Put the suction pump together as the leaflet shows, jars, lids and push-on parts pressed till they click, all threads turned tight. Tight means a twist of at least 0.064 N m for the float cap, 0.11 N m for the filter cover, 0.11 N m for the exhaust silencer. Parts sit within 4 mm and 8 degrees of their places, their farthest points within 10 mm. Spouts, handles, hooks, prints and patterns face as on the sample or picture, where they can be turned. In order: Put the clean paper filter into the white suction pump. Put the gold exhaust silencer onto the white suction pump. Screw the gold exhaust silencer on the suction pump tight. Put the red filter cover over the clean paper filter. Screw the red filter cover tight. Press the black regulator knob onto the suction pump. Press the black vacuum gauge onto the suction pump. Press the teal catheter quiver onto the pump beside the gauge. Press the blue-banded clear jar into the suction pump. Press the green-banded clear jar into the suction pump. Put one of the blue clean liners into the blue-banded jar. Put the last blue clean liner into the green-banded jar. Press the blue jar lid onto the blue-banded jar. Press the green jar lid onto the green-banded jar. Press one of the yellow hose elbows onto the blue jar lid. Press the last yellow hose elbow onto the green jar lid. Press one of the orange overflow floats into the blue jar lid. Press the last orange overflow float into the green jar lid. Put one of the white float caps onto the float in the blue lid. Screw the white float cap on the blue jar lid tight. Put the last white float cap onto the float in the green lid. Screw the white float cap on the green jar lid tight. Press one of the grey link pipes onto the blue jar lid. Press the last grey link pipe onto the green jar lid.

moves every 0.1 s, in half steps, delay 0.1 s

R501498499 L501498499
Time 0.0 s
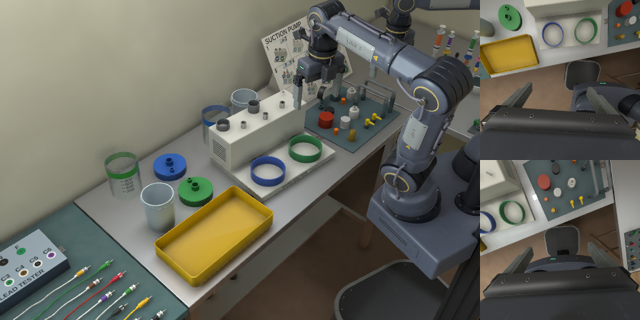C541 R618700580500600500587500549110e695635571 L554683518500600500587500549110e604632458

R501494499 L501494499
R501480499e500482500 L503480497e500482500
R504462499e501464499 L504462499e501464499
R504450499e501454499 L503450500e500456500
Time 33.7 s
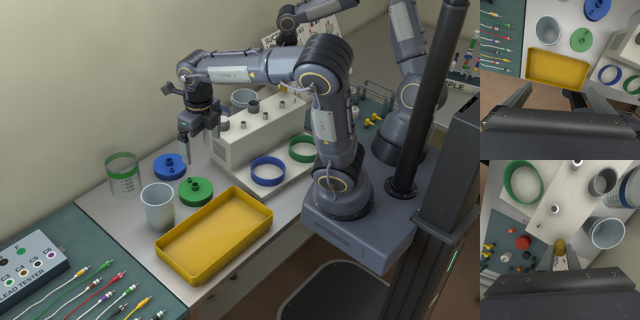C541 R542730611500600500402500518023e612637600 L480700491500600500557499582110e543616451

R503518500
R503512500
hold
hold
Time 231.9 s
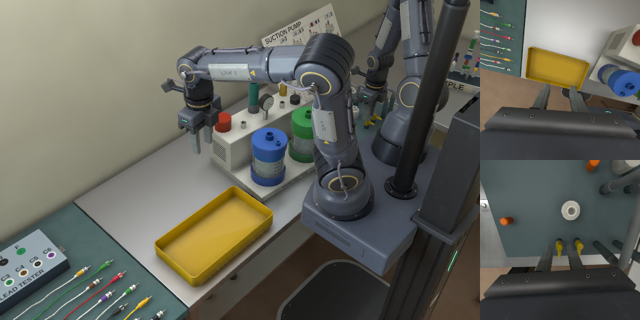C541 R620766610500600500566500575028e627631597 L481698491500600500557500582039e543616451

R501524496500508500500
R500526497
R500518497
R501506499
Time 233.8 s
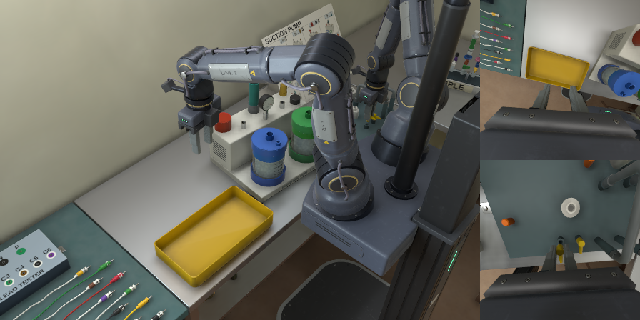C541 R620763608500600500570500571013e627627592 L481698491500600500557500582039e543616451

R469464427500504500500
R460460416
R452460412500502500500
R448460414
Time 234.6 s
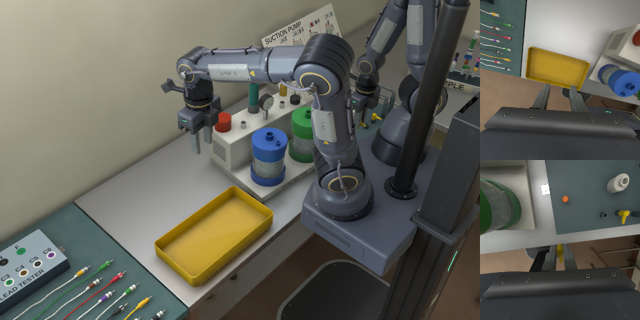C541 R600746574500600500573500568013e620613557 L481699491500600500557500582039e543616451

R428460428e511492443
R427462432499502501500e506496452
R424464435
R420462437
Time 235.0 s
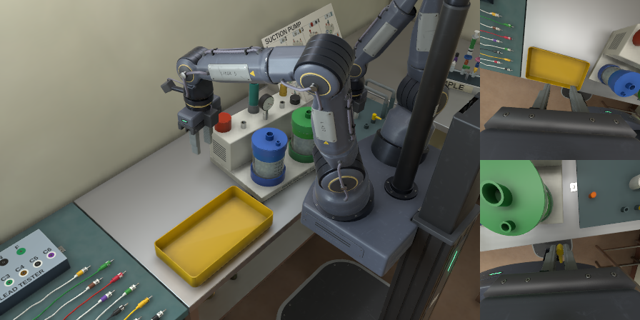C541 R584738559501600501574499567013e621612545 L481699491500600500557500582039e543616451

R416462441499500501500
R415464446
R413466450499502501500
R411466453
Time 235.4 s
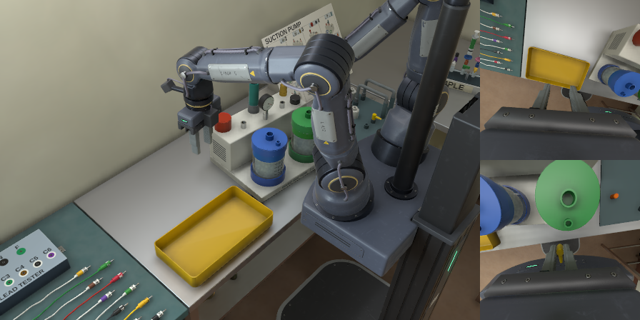C541 R566730546500600501575499567013e615613537 L481699491500600500557500582039e543616451

R410466457
R410470463499502501500
R413474468e450522469
R422480476500502500500
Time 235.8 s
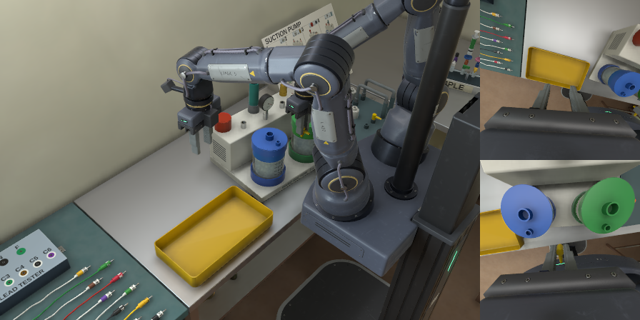C541 R545723537500600500576500565013e605617530 L480699491500600500557500582039e543616451

R441488485500502500500
R460496494499502501500
R480508498500502503500
R494516500
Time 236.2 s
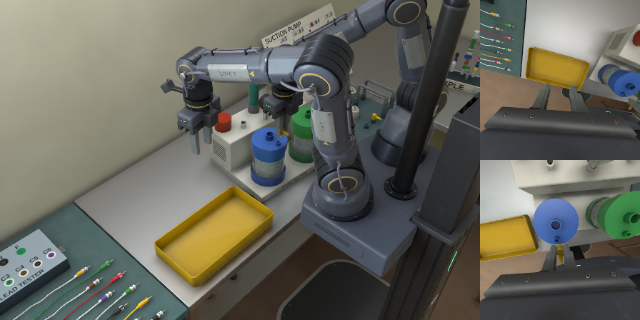C541 R533722534500600500577500564013e598620528 L480699491500600500557500582039e543616451

R503512500
hold
hold
hold
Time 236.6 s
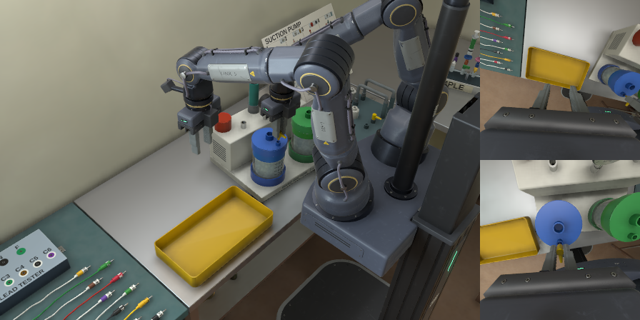C541 R533724534500600500577500564013e597621528 L480699491500600500557500582039e543616451

hold
hold
R503498503
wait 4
R503500500
hold
hold
hold
R506502500
R506506500
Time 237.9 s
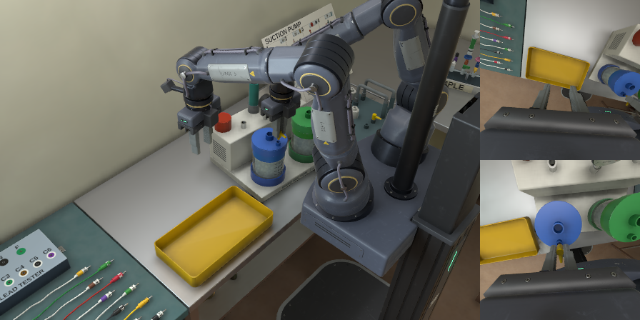C541 R533724535500600500577500564013e597621528 L480699491500600500557500582039e543616451

R504512498
R503516500
R503512500
hold
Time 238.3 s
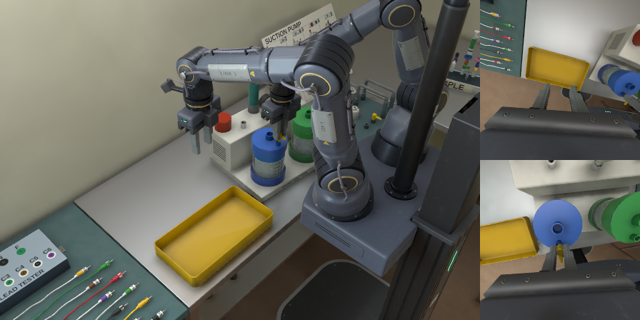C541 R533726534500600500577500564013e596621528 L481698491500600500557500582039e543616451

hold
R503500500
R503494500 L503498500
hold
hold
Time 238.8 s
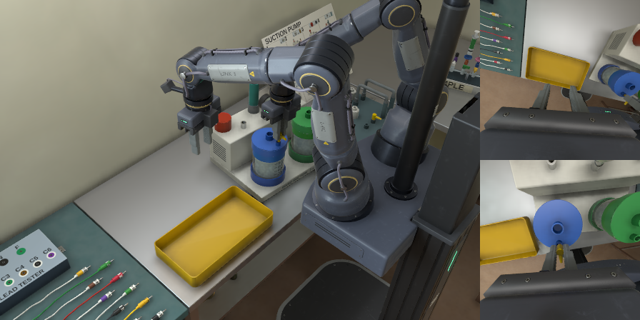C541 R533726534500600500577500564013e597621528 L480699491501600500557500582039e543616451

R503504500
R501510499
R503508500
R503508500
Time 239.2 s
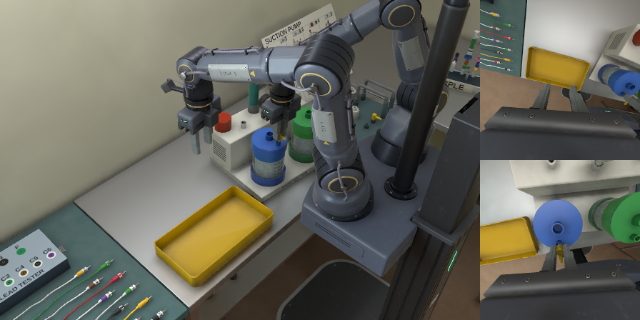C541 R533726534500600500577500564013e596621528 L481699491500600500557500582039e543616451

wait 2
R503500500
R503494500
R504494501
R503496503
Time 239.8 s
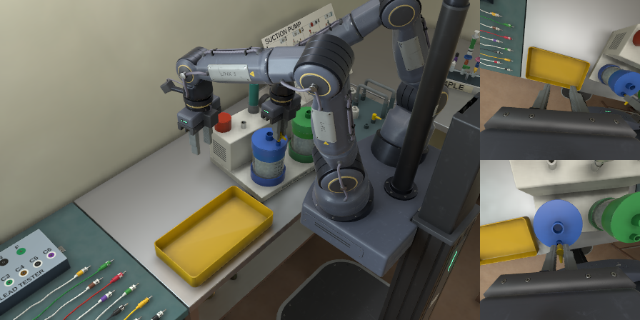C541 R533726534500600500577500564013e597621528 L480699491501600500557500582039e543616451

R503504503
R501510501
R503510500
hold
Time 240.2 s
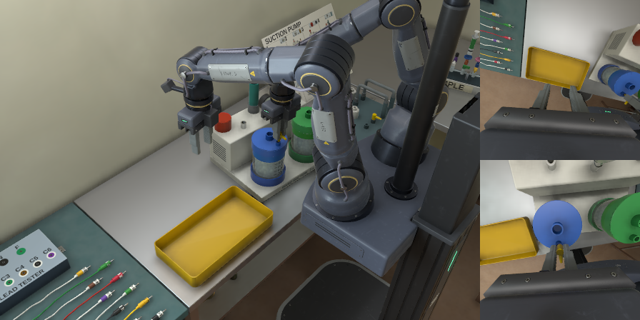C541 R533726535500600500577500564013e596621528 L481699491500600500557500582039e543616451

hold
R503500500
R503494500
R501494499
R500496497
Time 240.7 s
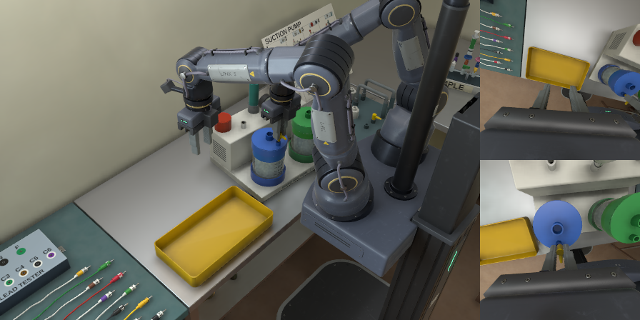C541 R533726535500600500577500564013e597621528 L480699491501600500557500582039e543616451

R503504497
R501512499
R503510500
hold
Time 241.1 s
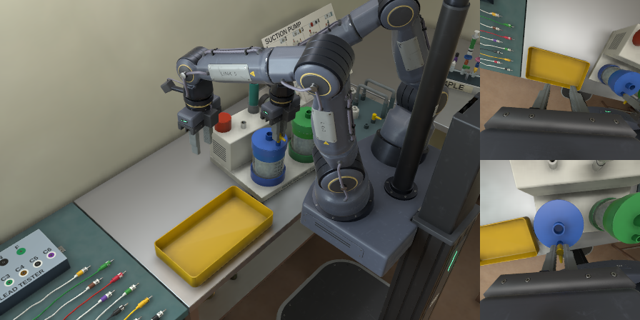C541 R533727534500600500577500564013e595622528 L480699491500600500557500582039e543616451

hold
R503510503
R503520503
R502524504
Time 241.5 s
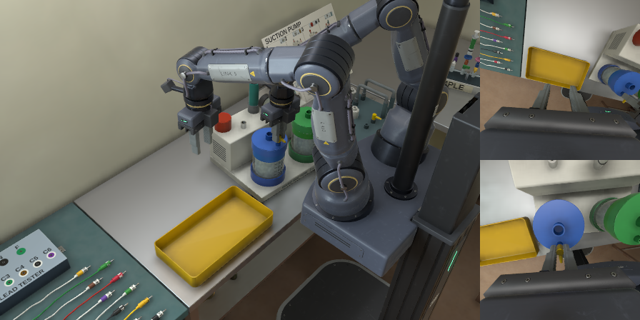C541 R533729534500600500577500564013e595622528 L481698491500600500557500582039e543616451

R500530506
hold
R500530506
hold
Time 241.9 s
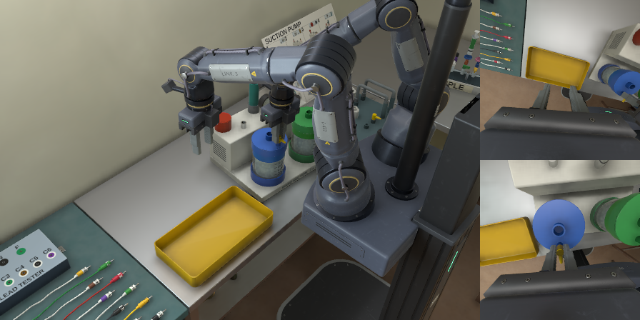C541 R533729534500600500577500564013e594622528 L481699490500600500557500582039e543616451

hold
R502520504
R503510503
R504502501
R504496501
hold
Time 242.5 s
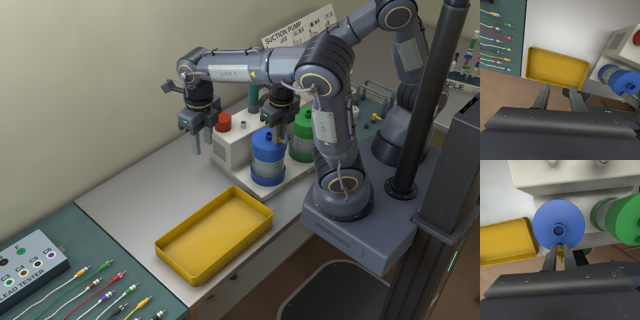C541 R533729534500600500577500564013e595622528 L480699491501600500557500582039e543616451

R501496501
R501496501500502500500
hold
hold
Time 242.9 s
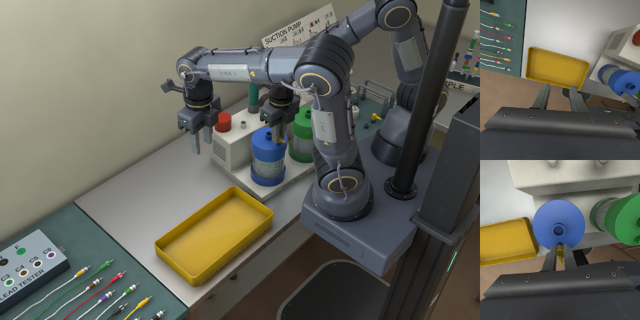C541 R533729535500600500577500564013e594622528 L480699491500600500557500582039e543616451

R503496500
R503494500
R504500501
hold
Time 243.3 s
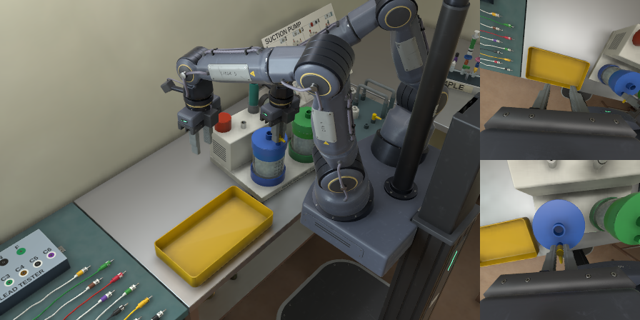C541 R533729535500600500577500564013e595622528 L480699491500600500557500582039e543616451

R503500500
hold
hold
R503500500500500500525
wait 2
